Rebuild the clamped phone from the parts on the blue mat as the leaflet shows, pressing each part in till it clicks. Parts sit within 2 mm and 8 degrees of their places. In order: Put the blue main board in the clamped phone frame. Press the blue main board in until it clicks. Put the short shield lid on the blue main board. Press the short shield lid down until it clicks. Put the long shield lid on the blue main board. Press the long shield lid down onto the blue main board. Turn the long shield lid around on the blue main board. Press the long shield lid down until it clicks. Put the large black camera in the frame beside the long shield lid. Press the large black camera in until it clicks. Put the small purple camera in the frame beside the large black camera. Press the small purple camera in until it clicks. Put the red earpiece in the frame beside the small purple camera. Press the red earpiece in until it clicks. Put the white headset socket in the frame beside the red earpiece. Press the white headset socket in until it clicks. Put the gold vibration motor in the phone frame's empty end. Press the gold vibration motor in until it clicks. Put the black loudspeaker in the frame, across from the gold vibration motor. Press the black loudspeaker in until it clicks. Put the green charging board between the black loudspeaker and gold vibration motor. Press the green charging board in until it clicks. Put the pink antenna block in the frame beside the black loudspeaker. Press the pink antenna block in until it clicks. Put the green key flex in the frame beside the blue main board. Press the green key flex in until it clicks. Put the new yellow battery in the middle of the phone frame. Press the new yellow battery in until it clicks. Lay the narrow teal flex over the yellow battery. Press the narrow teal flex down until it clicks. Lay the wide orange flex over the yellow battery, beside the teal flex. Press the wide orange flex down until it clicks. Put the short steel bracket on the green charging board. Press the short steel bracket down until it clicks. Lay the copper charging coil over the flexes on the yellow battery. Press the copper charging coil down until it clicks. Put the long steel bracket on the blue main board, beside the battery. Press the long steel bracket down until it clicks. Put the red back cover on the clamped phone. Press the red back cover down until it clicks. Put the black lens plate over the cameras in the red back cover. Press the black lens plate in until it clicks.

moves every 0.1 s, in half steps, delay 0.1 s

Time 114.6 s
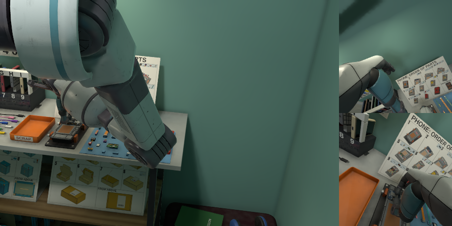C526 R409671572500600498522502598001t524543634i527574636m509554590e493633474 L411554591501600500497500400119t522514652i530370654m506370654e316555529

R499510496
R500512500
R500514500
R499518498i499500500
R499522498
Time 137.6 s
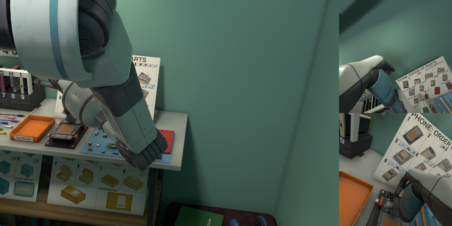C526 R412673582500600500522500598001t524543633i527574636m509555582e486635473 L411554591501600500497500400119t522514652i530370654m506370654e316555529

hold
R500498500
R500494500
R500490500t500501500m500499505
R501488496498500501500m500500507
R500490487493500502500m500500508e505496506
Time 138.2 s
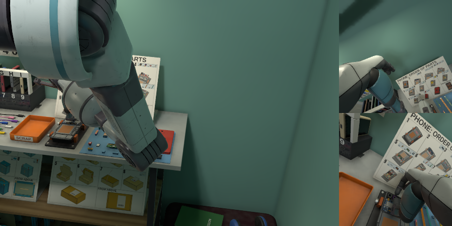C526 R412671582500600500522500598001t524543634i527574636m509554584e486635473 L411554591501600500497500400119t522514652i530370654m506370654e316555529

R499494483489500503500m500500506
R498500480487500502500m500500504
R498504485489500503500
R500508494
R501510498m500500501
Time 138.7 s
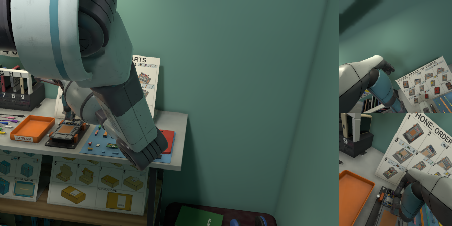C526 R412671577498600491522509597000t524543634i527574636m509554592e486635474 L411554591501600500497500400119t522514652i530370654m506370654e316555529

R500514500498500499500
R500516500i499500500
R501520498
R499522496i499501501
R499520496
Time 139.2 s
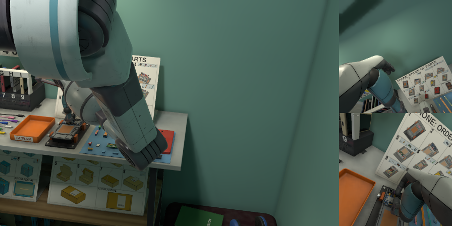C526 R412673578498600491522509597000t524543634i527572634m509554593e486635473 L411554591501600500497500400119t522514652i530370654m506370654e316555529

R499514496i499502503
R499504496
R499494496501500498500i499502504
R501484496507500498500i499502503
R506478495511500497500
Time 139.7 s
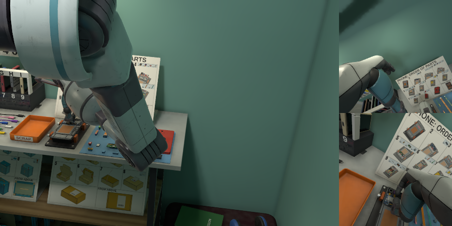C526 R412672577498600492522508597000t524543634i527574636m509554593e487636473 L411554592501600500497500400119t522514652i530370654m506370654e316555529

R509478497512500495500i500500499
R507488496509500497500i500499499
Ri500499499
Ri500499499
hold
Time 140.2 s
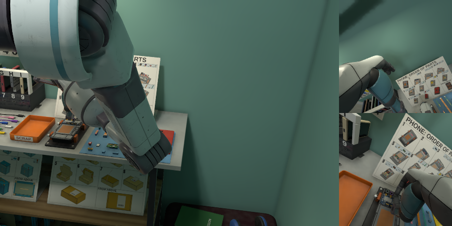C526 R414668576500600500522500598000t524543634i527574636m509554593e489636471 L411554591501600500497500400119t522514652i530370654m506370654e316555529

hold
hold
R507500492500490500500e524494497
R516500482500480500500e545492489
R525502472500464500500e572486478
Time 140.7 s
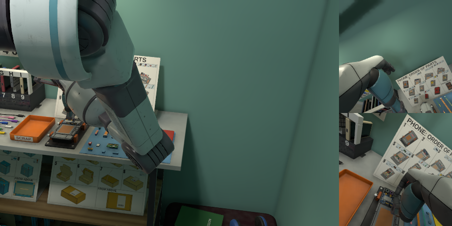C526 R415668576501600500517500598000t524543634i527573635m509554593e491635471 L411554591501600500497500400119t522514652i530370654m506370654e316555529

R529502465500450500500e592476474
R535500460499436502500e608460476
R536502459498426501500e615448481
R534502462498420501500e609436491
R530500463497420503500
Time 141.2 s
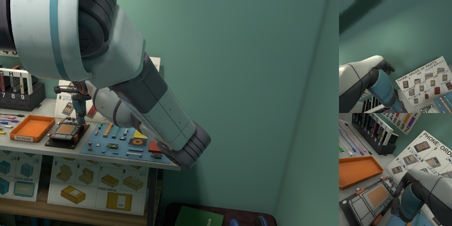C526 R423669565502600501463500593000t524543634i527573635m509554593e515627465 L411554591501600500497500400119t522514652i530370654m506370654e316555529

R532498464497420503500
R533502462497420503500
R534504458497422503500
R534506456497428503500
R531516461497444503500
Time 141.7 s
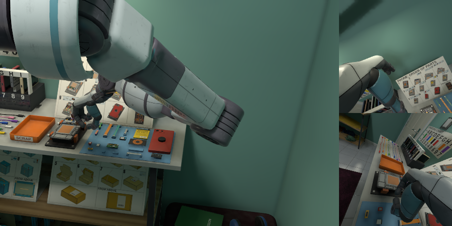C526 R431669554502600502410501544000t524543634i527573635m509554593e536609467 L411554591501600500497500400119t522514652i530370654m506370654e316555529

R523524472497462503500
R514528481496480501500
R506522494496492501500
R501512498
hold
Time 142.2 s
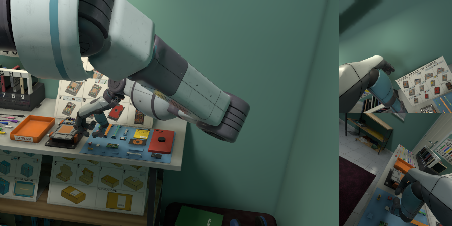C526 R436675549500600501402500521000t524543634i527573635m509554593e539606466 L411554591501600500497500400119t522514652i530370654m506370654e316555529

hold
R500500500
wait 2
R497508495
R497514491502502501500
R499516491
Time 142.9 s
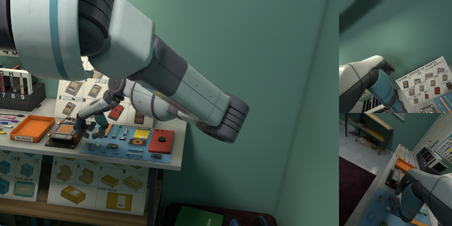C526 R435676548500600500402500521000t524543634i527573635m509554593e539606466 L411554591501600500497500400119t522514652i530370654m506370654e316555529

R499514496
R498514499
R498512499
R500508500
hold
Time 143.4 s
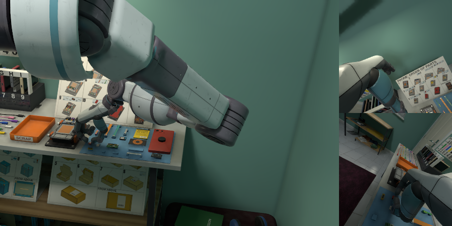C526 R435679547500600501402499522000t524543634i527573635m509554593e538608465 L411554591501600500497500400119t522514652i530370654m506370654e316555529

hold
hold
R500502500t500503500i500497500
Rt500505500i500495500
hold
Rt500504500i500495500
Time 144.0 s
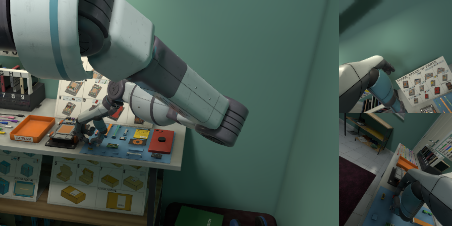C526 R435680547500600501402499522000t524546634i527571636m509554593e538608465 L411554591501600500497500400119t522514652i530370654m506370654e316555529

Rt501501498i501498498m500500499
Rt501503497i501496497m500500496
Ri501497497
Rt500505498i500496498m500500496
Rm500500496
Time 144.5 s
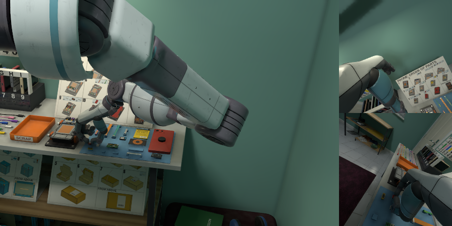C526 R435680547500600501402499522000t524546633i527570635m509554589e538608465 L411554591501600500497500400119t522514652i530370654m506370654e316555529

hold
Rm500500496
R500492500
R500480500m500500496
R498466506501504498500
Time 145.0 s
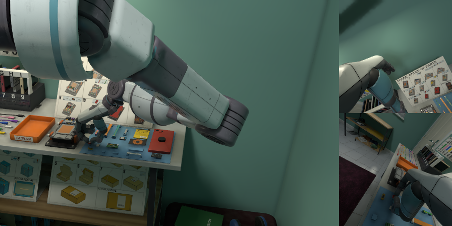C526 R435678547500600501402499522000t524546634i527570635m509554583e539607465 L411554591501600500497500400119t522514652i530370654m506370654e316555529

R494456513500510500500
R485458529498530499500
R474474551498556499500
R469488562500574500500
R472496558502580501500
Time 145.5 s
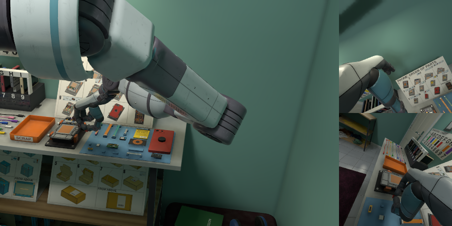C526 R431670555500600499413501550000t524546634i527570636m509554582e537608467 L411554591500600500497500400119t522514652i530370654m506370654e316555529

R472498552502584501500
R472500552502586499500
R471502554503588497500
R469502555503588497500
R467502553503580497500
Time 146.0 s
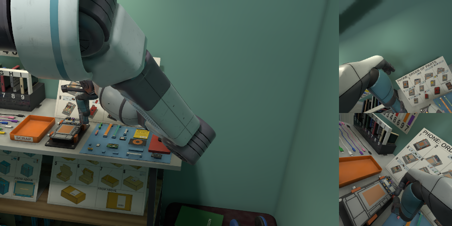C526 R424669571499600498475501597000t524546634i527570636m509554582e518624467 L411554591500600500497500400119t522514652i530370654m506370654e316555529

R470508550503564497500
R475512541504546495500
R484516526502528494500
R492516512501512496500
R497510503502504499500
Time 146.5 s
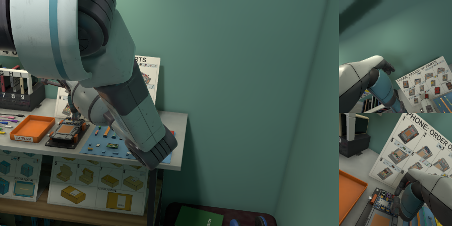C526 R417672582500600499520501598000t524546634i527570636m509554582e492634473 L411554591501600500497500400119t522514652i530370654m506370654e316555529

R500504500
hold
hold
hold
R502502501
R502502501499498498500
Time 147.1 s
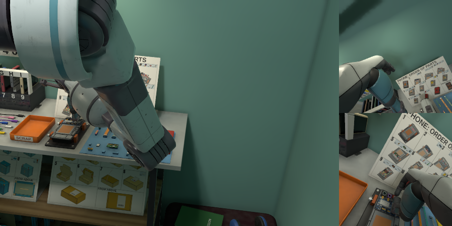C526 R417673582500600500520500598000t524546634i527570636m509554582e492634473 L411554591501600500497500400119t522514652i530370654m506370654e316555529

R502502501
R500502500500498500500
hold
hold
hold
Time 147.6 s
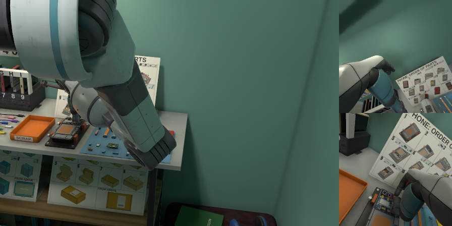C526 R418673582501600500519500598000t524546634i527570636m509554582e492634473 L411554591501600500497500400119t522514652i530370654m506370654e316555529

Rt500502499i500498499
Rt500501500i500499500
Rt500499500i500501500
hold
Rt500498500i500502500
Rm500500504
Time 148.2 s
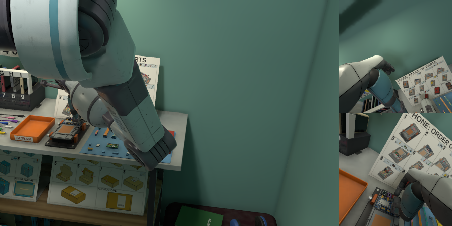C526 R418673582501600500519500598000t524545634i527571636m509554582e492634473 L411554591501600500497500400119t522514652i530370654m506370654e316555529

Rm500500507
Rm500500508
hold
R500498500
R500496500
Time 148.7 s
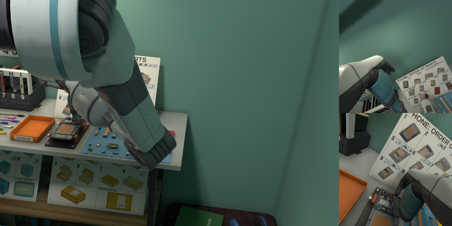C526 R418673582501600500519500598000t524544634i527572636m509554590e492634473 L411554591501600500497500400119t522514652i530370654m506370654e316555529

R500492500m500500501
R501492498496500501500m500500502
R499492491489500503500
R498494485482500503500m500500502
R497498482482500503500
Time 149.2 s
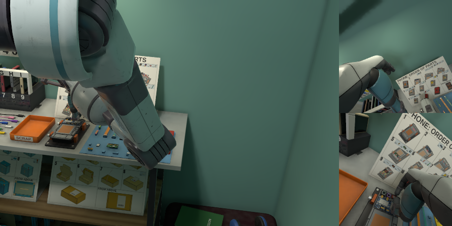C526 R417671580500600494519506598000t524544634i527572636m509554592e491633474 L411554591501600500497500400119t522514652i530370654m506370654e316555529

R498502487486500504500e497494510
R498506493e500496506
R500508500498500499500
R500514500
R500516500
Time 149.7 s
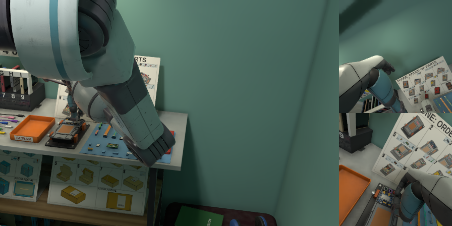C526 R417672578498599487519514597000t524544634i527572635m509554593e491632475 L411554591501600500497500400119t522514652i530370654m506370654e316555529

R499520498
R499520498
Ri499503502
R499514496i499503503
R499504496496500499500i498504504
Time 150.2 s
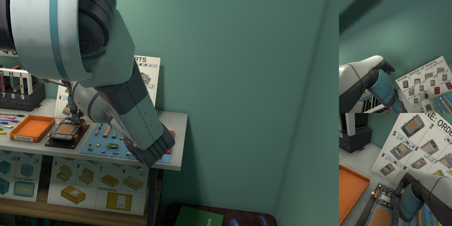C526 R417673578498599488519513597000t524544634i528570633m509554593e491633475 L411554591500600500497500400119t522514652i530370654m506370654e316555529

R499494496501500498500i498504505
R501484496509500497500
R506480495516500496500i499503503
R507480496518500497500i500500499
R507488496514500496500i500498498
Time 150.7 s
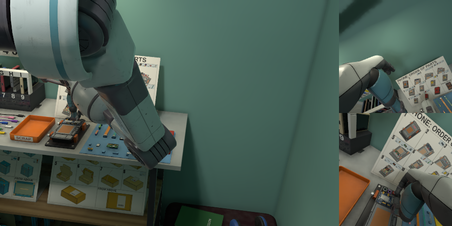C526 R418670577499600494519507598000t524544634i526574638m509554593e493633473 L411554592501600500497500400119t522514652i530370654m506370654e316555529

hold
R500500500i500499499
hold
hold
hold
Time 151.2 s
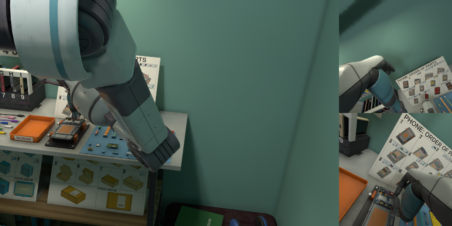C526 R419668577501600500519500598000t524544634i527573636m509554593e495634471 L411554591501600500497500400119t522514652i530370654m506370654e316555529

R495510503486500504500
R490520505472500508500
R492518506479500506500
R497514503
R500512500
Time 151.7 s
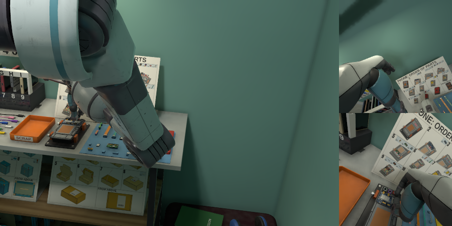C526 R417672577497599486519514597000t524544634i527573635m509554593e491633474 L411554592501600500497500400119t522514652i530370654m506370654e316555529

R501512498500500500500
R501520498e502500499
R501526498e503502497
R499526498e501504496
R500520494i499503504
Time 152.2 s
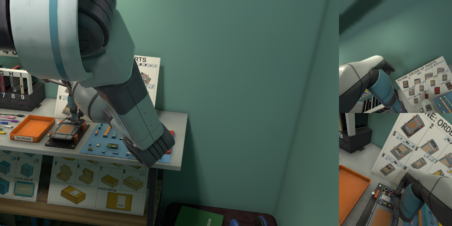C526 R417673578497599488519513597000t524544634i528570633m509554593e491633474 L411554591501600500497500400119t522514652i530370654m506370654e316555529

R500510494t501501500
R499498496i499504505
R500488494505500497500i499503505
R502480494514500496500i499503504
R507476496518500495500i500501501
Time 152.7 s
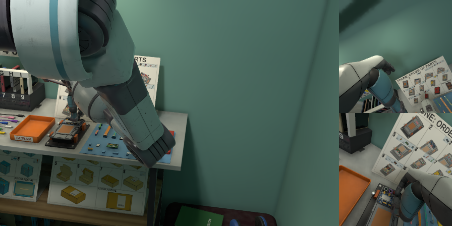C526 R417671577498600490519510598000t525544634i527574638m509554593e493634473 L411554592501600500497500400119t522514652i530370654m506370654e316555529

R509482497516500496500i500499498
R506494495509500499500
R501500498i500499498
Ri500499499
hold
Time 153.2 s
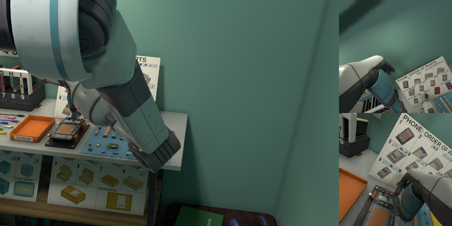C526 R418668577500600500519500598000t525544634i527573636m509554593e495634471 L411553591501600500497500400119t522514652i530370654m506370654e316555529

hold
hold
R509500492500492500500t500499500i500501500
R516502482500482500500
R527502473500470500500
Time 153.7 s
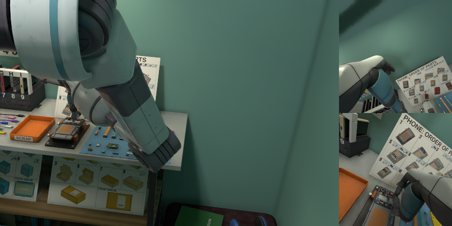C526 R419668576500600500517500599000t525544634i527573636m509554593e496634470 L411554591501600500497500400119t522514652i530370654m506370654e316555529

R533502466500456500500e587474474
R539500460500440500500e608456474
R541500456499426502500e616440477
R541500456498422501500e612430484
R540502458498420501500
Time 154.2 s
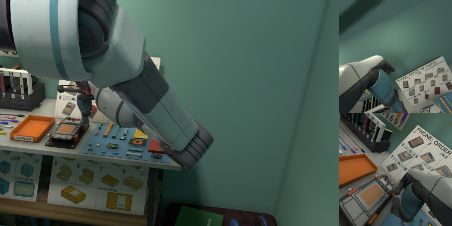C526 R429668566502600501464500593000t525543634i527573636m509554593e525621463 L411553591501600500497500400119t522514652i530370654m506370654e316555529

R540502458497420503500
R541500456497422503500
R541504454497426503500
R541510454497432503500
R534522462497452503500
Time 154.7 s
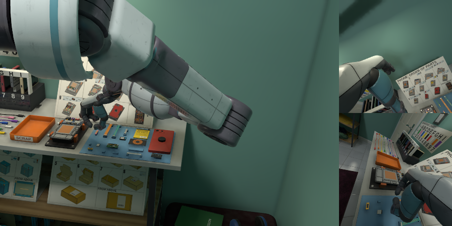C526 R438669555502600502415500552000t525543634i527573636m509554593e541606463 L411554591501600500497500400119t522514652i530370654m506370654e316555529

R522532475497474503500
R510532486496488501500
R503526497
R500514500
hold
